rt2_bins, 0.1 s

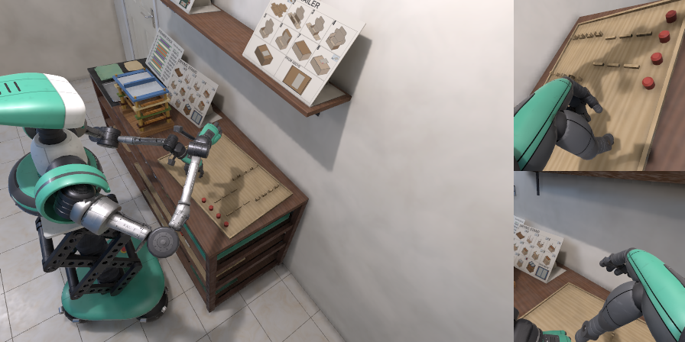R 532 -55 392, 10 64 -76, 84 36 41, 96, tips 15 -12 123, 21 106 124, 4 106 125, -13 107 122, -28 104 102. L 505 1 91, -1 -1 -100, -85 52 0, 22, tips 15 -21 124, 15 -72 125, 6 -43 74, -10 -40 66, -21 -39 60. Base. Camera 131 -917 1191, 45 53 -72, 84 -54 12

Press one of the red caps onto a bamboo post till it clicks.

0 128 128 128 128 128 128 0 128 128 128 128 128 128 128 128 128 128 128 128 128 128 128 128 128 128 128 128 128 198 128 128 128 128 128 128 128 128 128 128 128 128 128 128 128 129 123 119
